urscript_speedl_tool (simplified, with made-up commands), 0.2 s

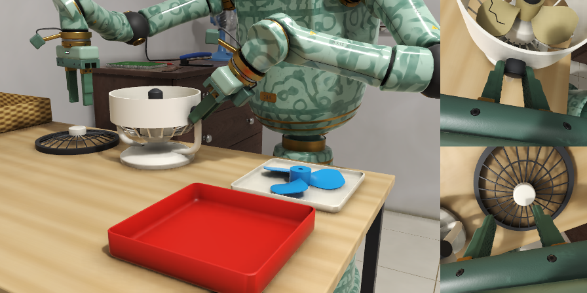R -325 168 1020, -1 100 0, -73 0 68, 52. L -39 172 855, -63 70 32, 46 1 89, 25. Base. Camera 1031, 0 27 96, 100 0 0

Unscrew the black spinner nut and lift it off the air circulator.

right: speedl(in_tool([-0.036, -0.141, -0.170, 0.03, 0.00, 0.62]), a=5)
right: rq_move(137)
left: speedl(in_tool([0.000, 0.000, 0.000, 0.00, 0.00, 0.00]), a=5)
left: rq_move(220)
set_base([0.000, 0.000, 0.00])
